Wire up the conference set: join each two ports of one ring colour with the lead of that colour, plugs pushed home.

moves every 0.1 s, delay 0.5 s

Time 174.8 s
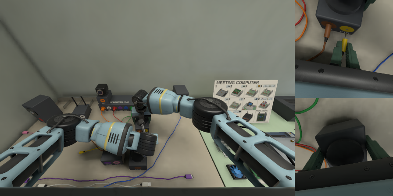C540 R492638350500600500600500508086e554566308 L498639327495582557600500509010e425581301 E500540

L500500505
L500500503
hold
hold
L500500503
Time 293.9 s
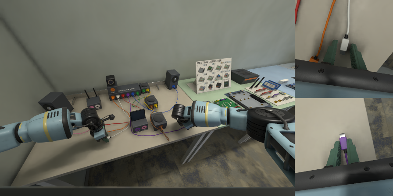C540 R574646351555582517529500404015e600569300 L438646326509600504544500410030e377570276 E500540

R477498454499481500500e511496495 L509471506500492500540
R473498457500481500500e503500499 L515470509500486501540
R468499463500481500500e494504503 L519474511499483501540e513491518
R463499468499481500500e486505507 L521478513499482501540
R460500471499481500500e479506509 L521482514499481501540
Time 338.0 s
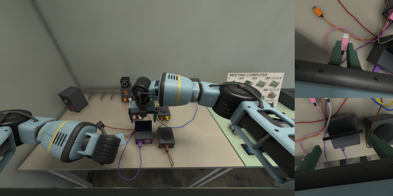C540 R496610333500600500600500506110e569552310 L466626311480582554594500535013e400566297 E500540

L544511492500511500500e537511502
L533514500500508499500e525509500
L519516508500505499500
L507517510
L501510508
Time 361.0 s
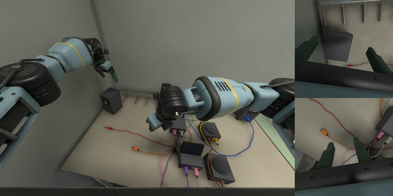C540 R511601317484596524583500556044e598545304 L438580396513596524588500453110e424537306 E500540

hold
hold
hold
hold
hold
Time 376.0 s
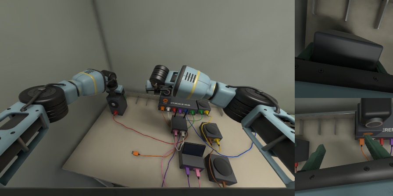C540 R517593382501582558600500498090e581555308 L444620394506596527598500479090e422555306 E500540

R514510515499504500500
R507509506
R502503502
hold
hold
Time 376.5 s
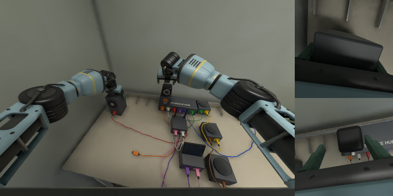C540 R535590400509585551599500483090e576551310 L444620395506596527597500477090e421555306 E500540

hold
hold
R500500499
hold
hold
R499500500
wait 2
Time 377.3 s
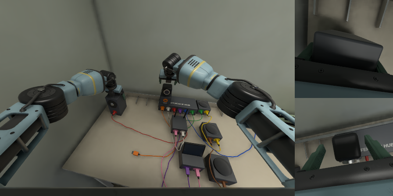C540 R536592401509585551598500482090e575552310 L444620395506596527597500477090e421555306 E500540

hold
hold
hold
R500509500
R501518500
R501525499500501500500
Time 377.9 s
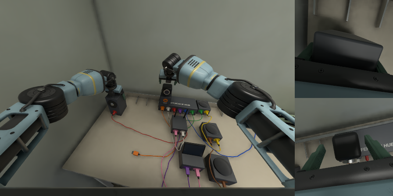C540 R536592401509585551598500482090e575552310 L444620394506596527597500477090e421555306 E500540

R500526499
R500525499
R500519500
R500510500
R500503500
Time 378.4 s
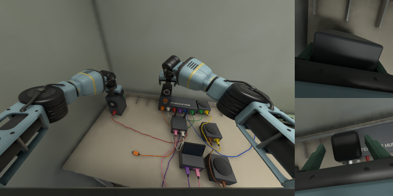C540 R536597401510585551598500482090e575555310 L444620394506596527597500477090e421555306 E500540

hold
R500500500500501500460
R500500500500501500460
R500500500500500500460
R500500500500499500460
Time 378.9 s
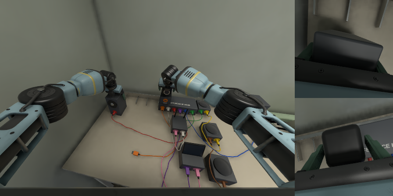C540 R536606401510585552598500481090e575559309 L444620394506596527597500477090e421555306 E500540

R499500500500500500490
R499500500500500500490
R499500500500500500490
hold
hold
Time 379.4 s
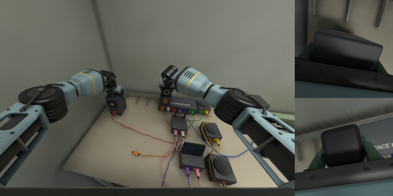C540 R536606401510585552598500481070e575559309 L444620395506596527597500477090e421555306 E500540

hold
hold
L500500500500500500520
hold
hold
hold
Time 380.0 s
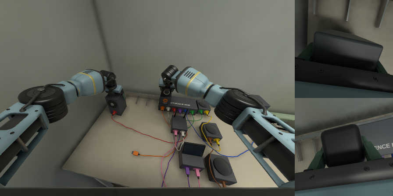C540 R536606401510585552598500480070e575559309 L444620395506596527597500477090e421555306 E500540

R500494500
R500484500
R499474500 L500493500
R495470498 L499481499
R485477490500499500500 L500471499
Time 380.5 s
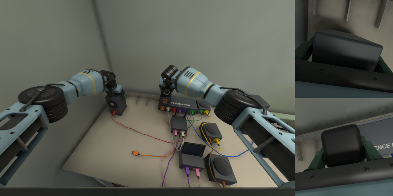C540 R536606401510585552598500481070e575559309 L444620395506596527597500477110e421555306 E500540

R469487481500498500500 L500464500
R458495475500497500500 L502461499500501500500
R454499473500497500500 L505461499500504500500
R454499473501497500500 L511470498500508500500
R454498472501496500500 L519484497501513500500
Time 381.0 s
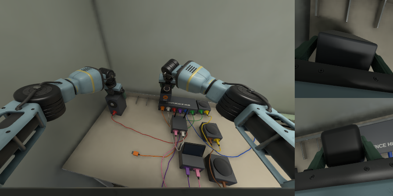C540 R533597399510585551598500481070e575554309 L444613394506596527597500477110e420551306 E500540

R459502471500496500500 L524495496501516499500
R467508469500496500500 L525496496501517499500
R487518470500497500500 L524497496501517499500
R514526476500498501500 L525497496502517499500
R529529485500499500500 L526497496502517499460
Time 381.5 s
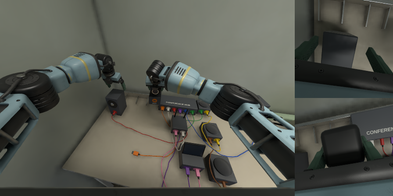C540 R510596385507585552599500487070e568555310 L448596394509596527594501466110e420543306 E500540

R526527491500499500500 L526497496501518498460
R515522495e516509496 L524497496501517498460
R508520496e509507497 L522498495501517499460
R504517497 L520498495501515499460
R504517498 L517498496500511499460
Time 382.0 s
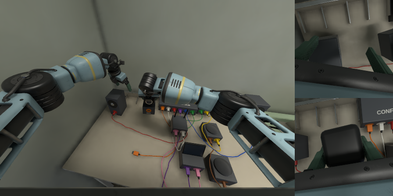C540 R509609371504585552600500492070e574562309 L463594392520595525576501435094e423543307 E500540

R502517499 L511499498500507499460
R501516499 L505499499500503499470
R499512499500499500500
R499504499 L499500500500500500500
hold
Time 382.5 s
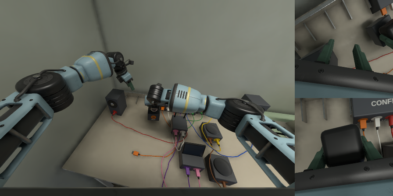C540 R512619370504585552600501492070e580567307 L473593390527594520558500418029e430544308 E500540

L500500499
hold
hold
R500501500500500500520
hold
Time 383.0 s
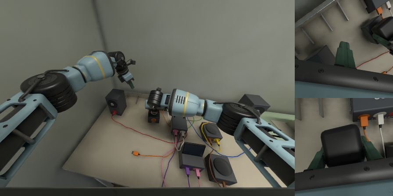C540 R512625370503585552600500493070e579570306 L475593390529594519555500417000e432544308 E500540

hold
hold
R501493500
R501480500
R500468500
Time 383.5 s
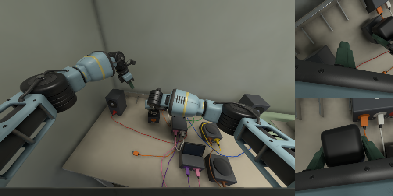C540 R512625370503585552600500493089e579570306 L475593390529594519555500417000e431544308 E500540

R499461498
R496468492500495500500
R491484482500488500500
R489499475500484500500
R488506473501482500500
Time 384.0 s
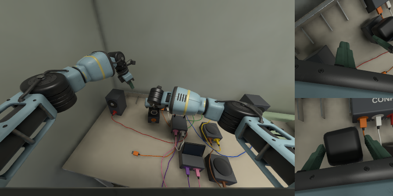C540 R513615370503585552600500493090e580567307 L475593390529594519555500417000e431544308 E500540

R487509472501482500500e514503496
R486510471501482500500e512503496
R487510471500482500500
R487509471500482501500
R488510471500482501500
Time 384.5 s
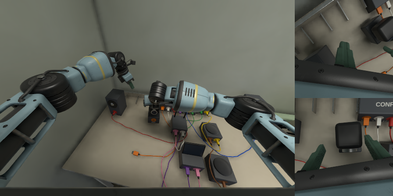C540 R508610360492585553599500515090e586564306 L475593390529594519555500417000e431544308 E500540

R487510471501482500500
R487509471501482500460
R487510471500481501500
R488510471500481501500e506502497
R488509470501482501500e503501498
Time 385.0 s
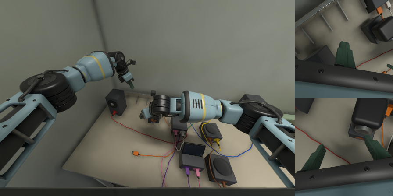C540 R502615344474584548588500547090e592567304 L475593390529594519555500417000e431544308 E500540

R488509470501482501500
R488510470500482501500
R488509470500482500500
R488509470500482500500
R488511470500482501500
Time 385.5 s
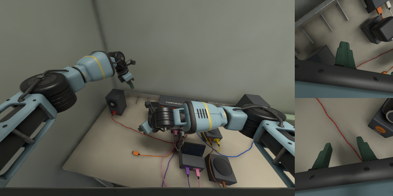C540 R494621327457583536565500576050e594569303 L475593390529594519555500417000e431544308 E500540

R488512470500482501500e496503501
R491516476500486501500e495504501
R495521486500492501500
R498519494500496500500
hold
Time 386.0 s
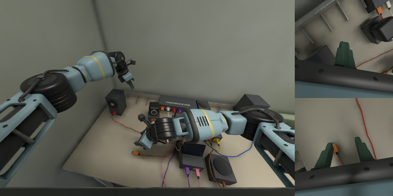C540 R489626312448582522539500592050e594572302 L475593390529594519555500417000e431544308 E500540

R500501500
hold
hold
R500510501500501500482
R499520500
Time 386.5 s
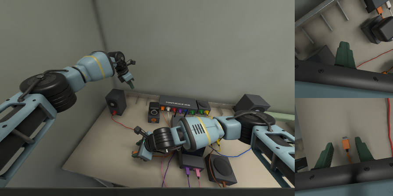C540 R486634305444582514524500597050e592575301 L475593390529594519555500417000e431544308 E500540

R499523499
R499519500
R500516500
R500513499
R500508500
hold
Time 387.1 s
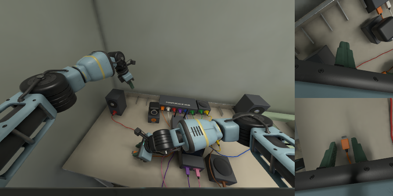C540 R486641305445582515525500597032e592580300 L475593390529594519555500417000e431544308 E500540

hold
hold
R500501500500500500468
hold
hold
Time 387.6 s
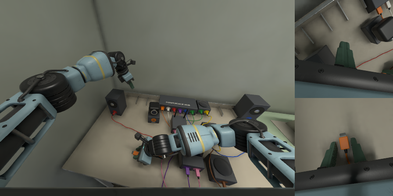C540 R486646305444582515525500597032e591583298 L475593390529594519555500417000e431544308 E500540

hold
hold
hold
R500490501500501500500e500491504 L511503494502504498500
R500478501 L524507487503509495500e487502499
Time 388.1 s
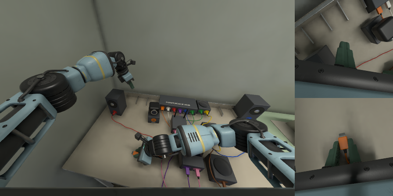C540 R486646305444582514525500597019e591583298 L475593390529594519555500417000e431544308 E500540

R502471504500504500500 L535511480504513493500
R505473508500509500500 L540513476504515491500
R508480513500513500500 L544514474503516490500
R510487517500516500500 L544514474503516490500
R510491518500518500500 L544514474503517490500
R511492517500519500500e501501498 L541514475502516490500
R511492517500519500500 L531517480501511492500
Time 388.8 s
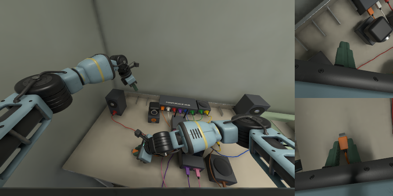C540 R487637306445582517530500595019e593578300 L486597384538591518543500410000e426547307 E500540

R511491518500518500500 L519518488500507495500
R511494517500518499500 L508513495
R512495517500518499500 L502504499500501499500
R512496516500518500500
R512498516500518500500
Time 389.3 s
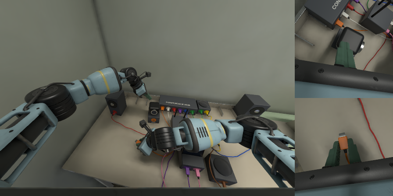C540 R492630315453582533558500582019e594578299 L509605371557581508515500401000e428557307 E500540

R511500517500519500500
R511501517500518500500e493503502
R512503516501518500500e493502502
R513504516501518499500
R512504515500518500500
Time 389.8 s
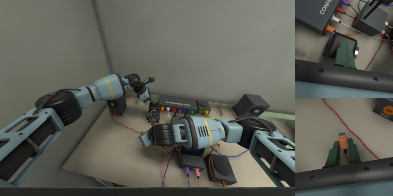C540 R498627324467582547582500558019e593581299 L512609369560580506510500401000e429560307 E500540

R512505515500518500500
R512505516500518500500
R512505516500518500500
R510509517500514500500
R507513518500510499500
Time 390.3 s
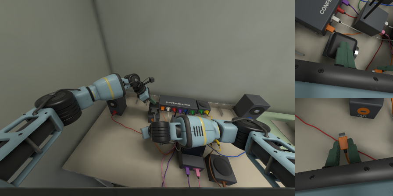C540 R504628333485582556596500527019e590583299 L512609369560580506510500401000e429560307 E500540

R504515517500506500500
R502514514
R502509508
hold
hold
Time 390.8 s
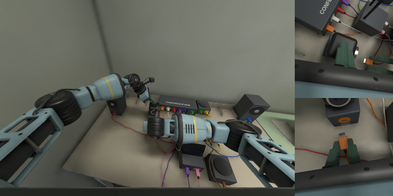C540 R510632342502582557600500497019e585586299 L512609369560580506510500401000e429560307 E500540

hold
R500502502 L499503500
R500503504 L499506499
R500502503500501500500 L499509499
L500509500
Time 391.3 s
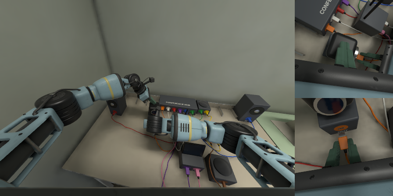C540 R511637347504582557600500493019e584587298 L512609369560580506510500401000e429560307 E500540

L500507500
hold
hold
hold
hold
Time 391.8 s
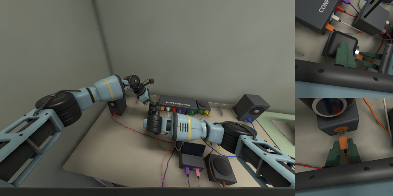C540 R511638348504582557600500492019e584587299 L512611369561579506510500401000e429561307 E500540

hold
hold
R501498502
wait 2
R500500501
hold
R500500502
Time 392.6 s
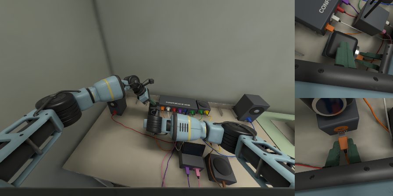C540 R511638348504582557600500492019e584587299 L512611369561579506510500401000e429561307 E500540

R500501504
R500501504500499500500
hold
hold
hold
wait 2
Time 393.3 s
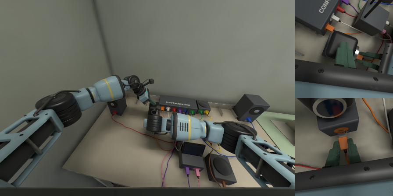C540 R511638349504582557600500493019e584587299 L512611369561579506510500401000e429561307 E500540

R500501501
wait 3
R501500504 L499513499499500502500
R501500507500501500500 L498517498499500503500
R502500509 L497520497498501503500
R502500510501501499500 L497522497
R504499511502501499500 L497522497498500504500
R505499514
R506499515502502500500
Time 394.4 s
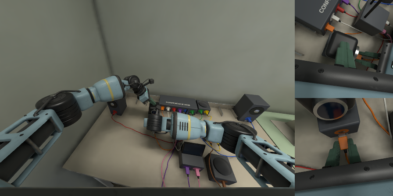C540 R511638351504582557600500493019e584587299 L512611369561579507510501401000e429561308 E500540

R507499515
R507499513503502499500
hold
hold
R504499508502502499500 L497517497497501503500
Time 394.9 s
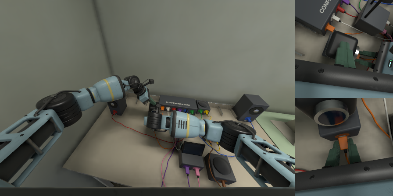C540 R512638353504582557600501493019e583587300 L512611370561579507510501401000e429562308 E500540

R502500504501501499500 L498513498
R500500501500500499500 L498512498
R499500499500500500500 L498512499498500503500
L498512499499500502500
hold
hold
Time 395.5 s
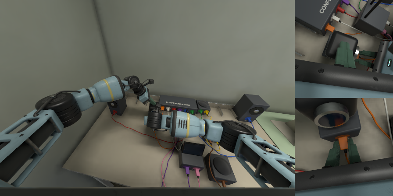C540 R512638352504582557600500493019e583587299 L512611369561579506510500400000e429562307 E500540

R500500500 L498517498498500503500
R500500502 L497521497498501504500
R502499504501501500500 L497522497
R503499507
R505499509502501499500
R506499511503502499500e501495503
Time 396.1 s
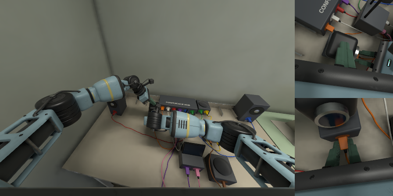C540 R511638353504582557600500493019e583587299 L512611369561579506510500401000e429562307 E500540

R506498513e501495503
R507498513
hold
hold
hold
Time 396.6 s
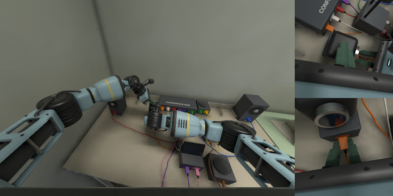C540 R512638353504582557600500493019e583586300 L512611370561579507510501400000e429562308 E500540

hold
R504499508503502499500 L497518496497500503500
R502499505502502499500 L498513497
R501500502501501500500 L499507498498501502500
R499500499500500500510 L500502499499501501500
L500500500
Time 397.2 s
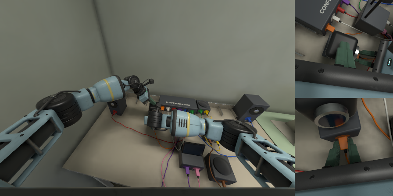C540 R512638353503582557600501493019e583586300 L512611370561579507510501400000e429562308 E500540

hold
L500500500500500500500
R500502499
hold
R500501498 L500500499
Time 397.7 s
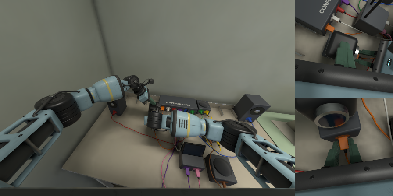C540 R511637352504582557600500493029e583586299 L512610368561579506510500400000e429561307 E500540

R500493493 L500490498499498500500
R501484487 L500480497500495501540
R506478482 L500480494500490502540
R514478479499498500515 L501486491499485503540
R526479478498496500500 L501489489499483503532e488475499
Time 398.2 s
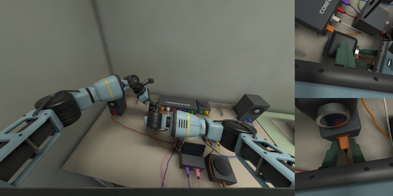C540 R511637352504582557600500493029e583586299 L512609368561579506510500400000e428561307 E500540

R536480478497496500500 L501489488499483503500
R540481477497495500500 L501490488498483503500
R541482477497495500500 L500491488498483502500
R541482477497495500500 L500490489498482502500
R541481477497495499500e545479475 L500490489498482503500
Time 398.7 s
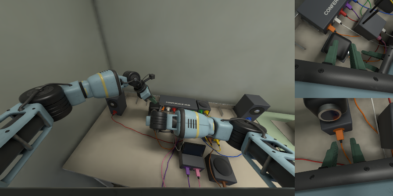C540 R518626343502583556600500496043e593582298 L512601365556581518530501405040e422551307 E500540

R542481477497494499500e544477471 L500490488497483503500
R542481477497495500500e543477466 L500490487497483503500
R541482477497495500500 L500490487497482502500
R539482478497495499500 L500489488497483502500e510479497
R532485482498496499500 L500491490498486502500
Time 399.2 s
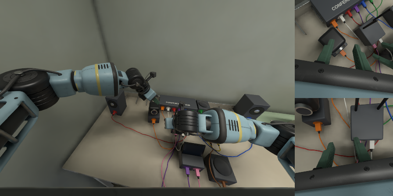C540 R539615331497585553600500505044e617574288 L512595359543584532559501419044e421538306 E500540

R523489487498497500500 L500494493498490501500
R512495494
L499500500499498500500
hold
R500500500 L500500500
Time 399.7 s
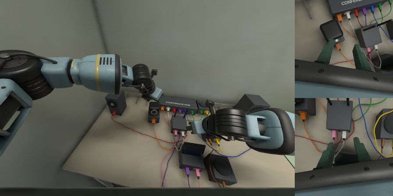C540 R560605319493587549599500515044e637562268 L512589353529587540581500441044e425527305 E500540

hold
hold
R500501500 L501501500
L501501499
L501501499
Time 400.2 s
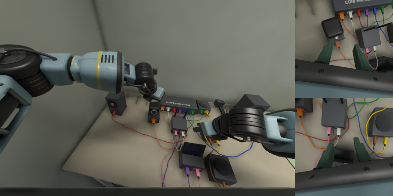C540 R563604317492588547599500516044e640560263 L512589351527588540583500445044e426527304 E500540

hold
hold
hold
B497501500
B487503500
B473506500
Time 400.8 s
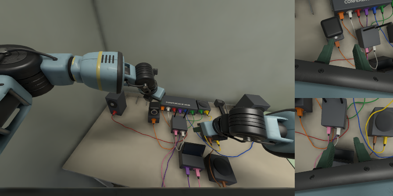C540 R564604317492588547599500516044e640560264 L512589351527588540583500445044e427527305 E500540

B459508500
B448511500
B442512500
B441513501
B443512501
R501501501 B449511500
